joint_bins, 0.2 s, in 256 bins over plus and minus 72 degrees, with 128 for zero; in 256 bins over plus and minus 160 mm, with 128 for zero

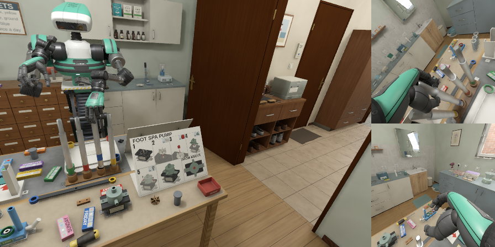R joints 48 12 -22 104 -8 -101 81, 602 -176 521, 57 24 -79, 53 -84 13, 46, tips 15 17 124, 24 77 125, 6 78 125, -10 40 66, -21 39 60. L joints 63 8 -47 63 39 -70 12, 637 7 345, 1 0 -100, -90 43 -1, 21, tips 15 -28 124, 24 -64 125, 7 -63 125, -10 -43 56, -22 -42 51. Torso joints 417. Base. Camera 1572 -29 772, -77 46 -44, 48 87 8

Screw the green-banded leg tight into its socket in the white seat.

135 128 118 113 133 124 130 121 128 128 128 128 128 128 128 128 128 128 128 128 128 128 128 126 135 130 143 129 119 132 15 128 125 126 128 131 127 128 130 127 128 128 128 128 128 128 128 128 128 128
